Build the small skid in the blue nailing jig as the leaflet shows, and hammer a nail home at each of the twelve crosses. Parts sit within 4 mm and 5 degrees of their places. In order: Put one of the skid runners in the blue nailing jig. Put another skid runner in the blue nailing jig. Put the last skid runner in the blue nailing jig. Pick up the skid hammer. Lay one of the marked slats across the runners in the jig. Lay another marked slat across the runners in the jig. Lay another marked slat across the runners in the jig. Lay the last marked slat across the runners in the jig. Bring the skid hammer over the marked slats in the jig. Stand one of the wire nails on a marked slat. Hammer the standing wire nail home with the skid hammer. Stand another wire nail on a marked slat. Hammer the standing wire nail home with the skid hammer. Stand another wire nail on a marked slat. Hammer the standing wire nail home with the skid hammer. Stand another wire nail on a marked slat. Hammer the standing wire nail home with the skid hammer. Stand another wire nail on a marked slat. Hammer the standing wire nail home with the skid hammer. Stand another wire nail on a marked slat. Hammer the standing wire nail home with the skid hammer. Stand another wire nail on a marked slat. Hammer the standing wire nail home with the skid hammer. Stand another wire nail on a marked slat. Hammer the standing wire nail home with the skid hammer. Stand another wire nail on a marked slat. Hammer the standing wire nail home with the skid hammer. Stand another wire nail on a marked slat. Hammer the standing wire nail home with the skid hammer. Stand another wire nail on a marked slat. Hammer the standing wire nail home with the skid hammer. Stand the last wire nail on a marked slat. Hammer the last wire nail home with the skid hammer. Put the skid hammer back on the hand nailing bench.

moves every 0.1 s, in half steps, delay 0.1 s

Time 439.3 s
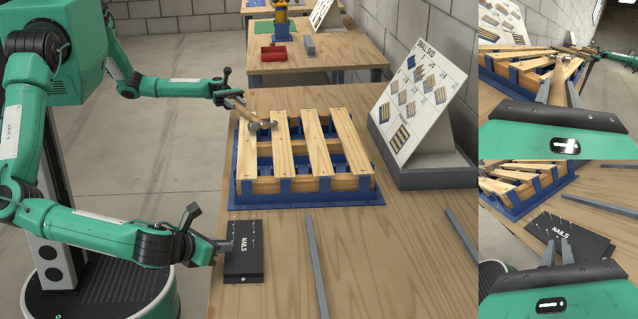C527 R484679494565545561568500427014e364646499 L491665682537502407407495462032e380660753

L496504500498500500528
hold
hold
hold
hold
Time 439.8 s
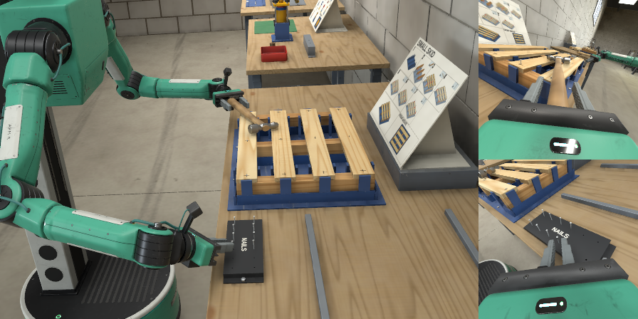C527 R485679494565545561568500427014e364646499 L491666682538502407408494462060e379661752

hold
L498494504
L492480518
L485464536
L478450559500500494500
L472444569500500490500
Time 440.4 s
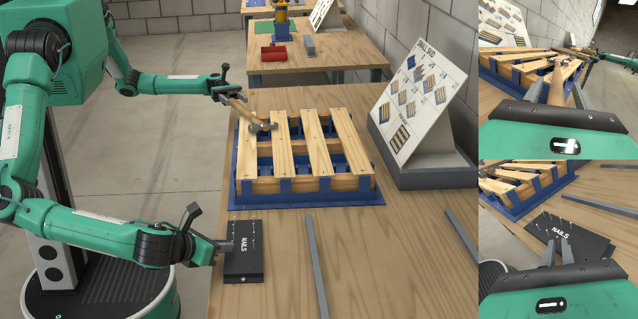C527 R485679494565545561568500427014e364646499 L489661687538501407408495462060e378659755

L476452563500500492500
L483464546498500494500
L491480524498500496500
hold
hold
